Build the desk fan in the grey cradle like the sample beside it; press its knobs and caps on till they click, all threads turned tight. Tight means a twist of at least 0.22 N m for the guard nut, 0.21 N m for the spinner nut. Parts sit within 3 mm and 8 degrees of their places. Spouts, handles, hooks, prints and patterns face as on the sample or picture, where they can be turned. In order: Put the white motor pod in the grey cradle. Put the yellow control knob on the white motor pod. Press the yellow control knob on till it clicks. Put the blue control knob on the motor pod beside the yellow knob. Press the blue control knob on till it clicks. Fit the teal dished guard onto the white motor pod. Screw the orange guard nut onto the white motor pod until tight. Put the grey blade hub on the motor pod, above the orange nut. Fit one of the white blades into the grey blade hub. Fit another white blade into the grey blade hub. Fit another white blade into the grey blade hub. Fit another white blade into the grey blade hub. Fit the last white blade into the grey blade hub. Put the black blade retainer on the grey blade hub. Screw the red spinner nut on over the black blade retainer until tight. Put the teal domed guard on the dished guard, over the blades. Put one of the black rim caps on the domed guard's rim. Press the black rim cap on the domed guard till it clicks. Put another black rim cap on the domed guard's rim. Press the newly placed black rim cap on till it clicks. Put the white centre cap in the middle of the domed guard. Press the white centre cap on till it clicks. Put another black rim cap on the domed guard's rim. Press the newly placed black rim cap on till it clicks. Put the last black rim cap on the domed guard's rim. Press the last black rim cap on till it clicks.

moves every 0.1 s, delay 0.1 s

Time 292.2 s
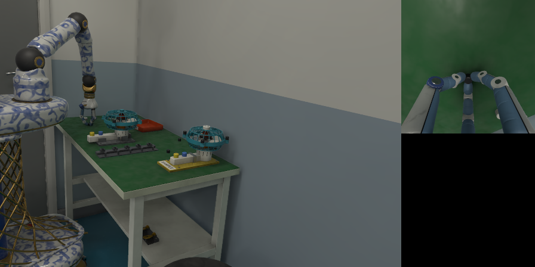C515 R348620698500600500422500563011t500486646i512507647m489506646e346483663

R502491499
R507482497
R519474491
R532470485
R541469481
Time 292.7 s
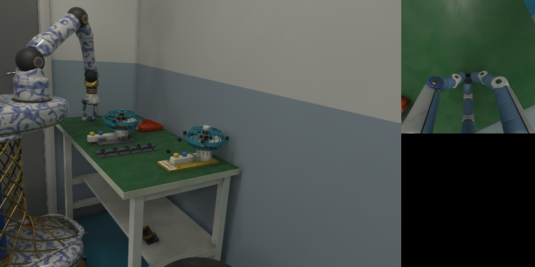C515 R356609694500600501422500563011t500486646i512507646m489506646e350475654

R546469479
R547469478
R547470478
R548470478
R548470478
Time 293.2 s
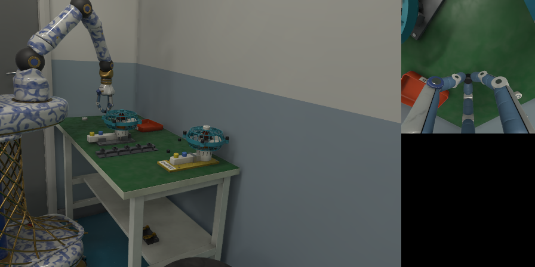C515 R381592681500600501422499563011t500486646i512507646m489506646e361465634

R548470478
R548471478
R545477479
R541487481
R531504486
